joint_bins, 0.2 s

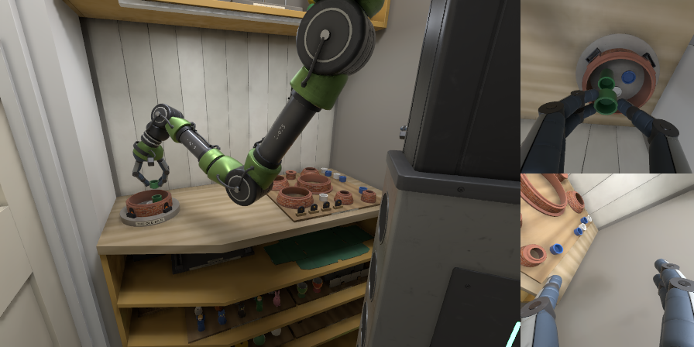R joints -26 4 135 10 -108 18, 532 12 1048, 86 38 -35, 42 -12 90, 126, tips 0 -75 146, 12 74 147, -12 74 147. L joints 79 27 96 -25 -89 -129, 164 808 944, 16 15 -98, -68 73 0, 25, tips 0 21 145, 12 -20 147, -12 -21 147. Torso joints 585. Base. Camera -436 171 1239, 88 35 -32, 37 -93 0

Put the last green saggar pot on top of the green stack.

128 128 128 128 128 128 255 128 128 128 128 128 128 128 128 128 128 128 126 128 129 128 21 128 128 128 128 128 128 128 128 128 128 128 128 128
